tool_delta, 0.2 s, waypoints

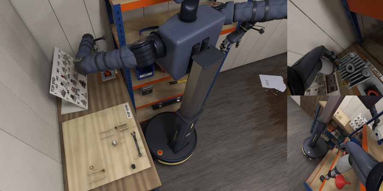R 569 893 963, 0 100 0, -88 0 -47, 96, tips 15 -12 123, 21 106 124, 4 106 125, -13 107 122, -28 104 102. L -396 949 1039, 0 100 -1, 28 -1 -96, 4, tips 15 -35 124, 23 -57 126, 5 -50 124, -9 -40 62, -21 -40 56. Base. Camera 1135, -3 83 55, 100 4 0

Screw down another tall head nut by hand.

R500500500t500500500i500500500m500500500r500500500 L500499500500500534496t501485495i498511496m500505497r499500497l500500498 B500500500
